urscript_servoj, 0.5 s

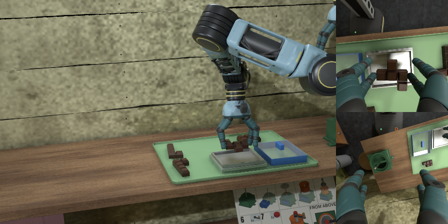R joints 130 -8 -112 48 137 -98 -38, 485 50 343, 0 0 -100, 0 100 0, 112, tips 19 -66 131, 19 66 131, -19 66 131, -19 -66 131. L joints -13 117 -9 117 -68 69 118, 331 399 77, -22 -2 -98, -13 99 0, 83, tips 19 50 131, 19 -49 131, -19 -42 131, -19 42 131. Torso joints 698. Base. Camera -886 570 535, 96 3 -28, 2 -100 -4
servoj([2.2679, -0.1351, -1.9572, 0.8441, 2.3869, -1.7178, -0.6695]) # right
rq_move(0) # right
set_thumb([0.019, -0.066, 0.131]) # right
set_index([0.019, 0.066, 0.131]) # right
set_middle([-0.019, 0.066, 0.131]) # right
set_ring([-0.019, -0.066, 0.131]) # right
servoj([-0.2319, 2.0486, -0.1637, 2.0441, -1.1804, 1.2034, 2.0658]) # left
rq_move(67) # left
set_thumb([0.019, 0.050, 0.131]) # left
set_index([0.019, -0.049, 0.131]) # left
set_middle([-0.019, -0.042, 0.131]) # left
set_ring([-0.019, 0.042, 0.131]) # left
set_torso([0.698])
set_base([0.000, 0.000, 0.0000])

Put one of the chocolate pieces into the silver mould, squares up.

servoj([2.2685, -0.1345, -1.9574, 0.8458, 2.3866, -1.7168, -0.6689]) # right
servoj([-0.2245, 2.0442, -0.2142, 2.0791, -1.1939, 1.1474, 2.1798]) # left
rq_move(66) # left
set_middle([-0.019, -0.029, 0.130]) # left
set_ring([-0.019, 0.030, 0.130]) # left
set_base([0.000, 0.000, -0.0004])
